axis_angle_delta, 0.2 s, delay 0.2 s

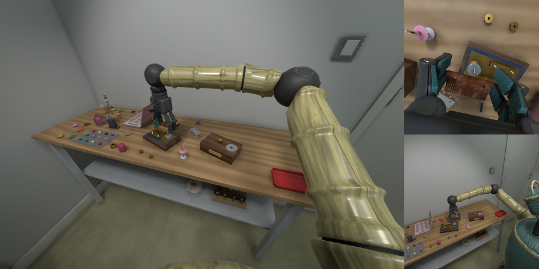R 708 160 125, 1 0 -100, 56 83 1, 79. Head -2 35. Camera 138 -2 468, 82 -2 -57, -3 -100 0

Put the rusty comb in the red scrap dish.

position: -3.9 -9.4 -0.1; rotation: -0.19 0.24 0.95 2.9; gripper: 7.0
